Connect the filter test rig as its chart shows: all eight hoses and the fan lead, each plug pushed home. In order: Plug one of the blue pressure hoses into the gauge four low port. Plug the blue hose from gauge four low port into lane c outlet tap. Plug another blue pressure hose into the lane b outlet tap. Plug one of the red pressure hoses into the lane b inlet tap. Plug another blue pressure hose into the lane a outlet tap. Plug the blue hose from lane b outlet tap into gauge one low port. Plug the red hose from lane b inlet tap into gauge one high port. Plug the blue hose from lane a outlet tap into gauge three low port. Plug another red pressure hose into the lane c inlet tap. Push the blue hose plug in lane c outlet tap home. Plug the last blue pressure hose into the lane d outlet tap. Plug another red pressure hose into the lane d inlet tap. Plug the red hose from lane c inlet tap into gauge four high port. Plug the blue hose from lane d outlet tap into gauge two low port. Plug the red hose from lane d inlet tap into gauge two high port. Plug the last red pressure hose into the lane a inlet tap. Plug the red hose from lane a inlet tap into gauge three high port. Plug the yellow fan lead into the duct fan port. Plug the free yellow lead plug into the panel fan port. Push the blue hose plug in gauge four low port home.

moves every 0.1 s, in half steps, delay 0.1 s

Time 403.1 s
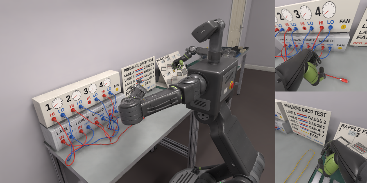C525 R576631635473587458415500553004t518533606i518561608m506543574r490540566l478539559e667595596 L480650513518589541595495469004t517467606i518439608m506457574r490460566l478461560e482595411

L560566543504548504500
L551578531504548504500e489524532
L535584517503546503500
L520580506503542503500
L510564499503532500500
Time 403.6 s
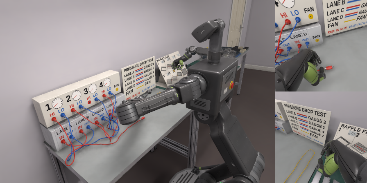C525 R576631635473587458415500553004t518533606i518561608m506543574r490540566l478539559e667595596 L493671521532589532572499431004t517467606i518439608m506457574r490460566l478461560e479602419

L503542494503520500500
L500520494501508501500
L502506496500502500500
hold
hold
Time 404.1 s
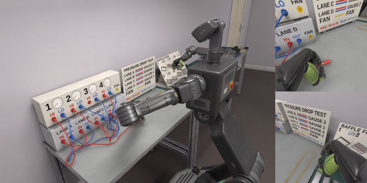C525 R576631635473587458415500553004t518533606i518561608m506543574r490540566l478539559e667595596 L493677521535589530566500424004t517467606i518439608m506457574r490460566l478461560e479604419

hold
hold
hold
L497498497
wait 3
L500508506500498500500
L498518513500496500500
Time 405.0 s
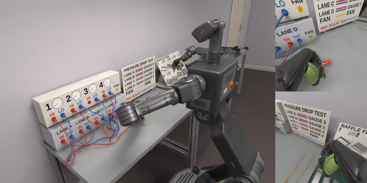C525 R576631635473587458415500553004t518533606i518561608m506543574r490540566l478539559e667595596 L493677521534589530566500425004t517467606i518439608m506457574r490460566l478461560e479604420

L495520513501496501500
L493518507
L497516503
L499512501500500500500
L504506504
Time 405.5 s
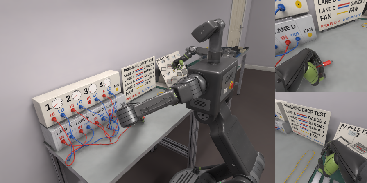C525 R576631635473587458415500553004t518533606i518561608m506543574r490540566l478539559e667595596 L492682524533589531567500426004t518467606i518439607m506457574r490460566l478461560e479608423

L510506507t500500501
L510506507i500500501
hold
Lt500496501i500504501
hold
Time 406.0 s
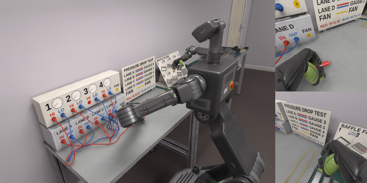C525 R576631635473587458415500553004t518533606i518561608m506543574r490540566l478539559e667595596 L493682525533589531567501426002t518466605i518440607m506457574r490460566l478461560e479609424

Li501504501
Lt500501500i500501500
Lt500496497i501505497m500500498r500500498l501500498
Lt501490495i502510494m500500497r500500497
L504498496t501488494i502511494m500500497l501500497
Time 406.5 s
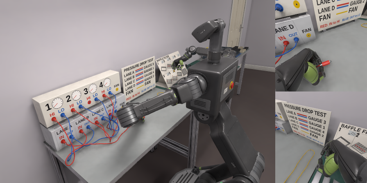C525 R576631635473586458415500553004t518533606i518561608m506543574r490540566l478539559e667595596 L493683526533589531567500426000t518464605i519444606m506457573r490460565l479461559e479609425

L502482496m500500497r500500497
L500466497t501492497i501507497m500500497r500500497l501500497e496476498
L500458497t500496499i500504499m500500497
L503464497t500497499i500503499m500500497r500500497l500500498
L501482499i500504499m500500497l500500498
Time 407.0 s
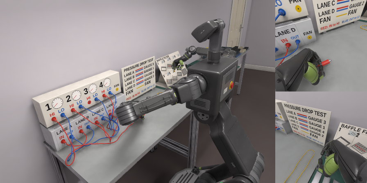C525 R576631635473586458415500553004t518533606i518561608m506543574r490540566l478539559e667595596 L493676525533589531567500426000t518462605i519445607m506456568r491460561l480461555e478604423

L501494499m500500497r500499497l500500498
Lt501496498i501505498m500500497l500499498
hold
L495488494500496500500t501495498m500499498r499499499
L488470487500486500500
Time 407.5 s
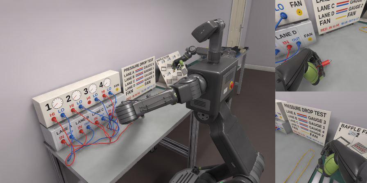C525 R576631635473586458415500553004t518533606i518561608m506543574r490540566l478539559e667595596 L493675525533589531568500426000t518463605i519445607m507456564r491459557l479460552e478603423

L481450480500476500500m500499499r499499499l500499499
L474432472497466500500
L468426467496460498500r500499499l500499499
L464428462496456498500t501493497i501506497r500499499
L461434462497454497500t501492496i502508496
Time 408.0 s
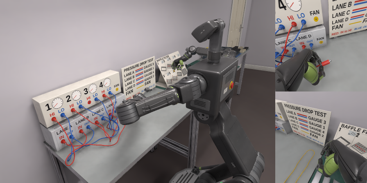C525 R576630635473586458415500553004t518533606i518561608m506543574r490540566l478539559e667595596 L486659519524590537586498449000t518463605i519445607m507455563r490458556l478459551e481598414

L457440461496452496500t501491495i502509495
L454448460495452494500t501490495i501510495e502474487
L453454459496450493500t501488494i500511494
L452458458497450491500
L448462456500450492500
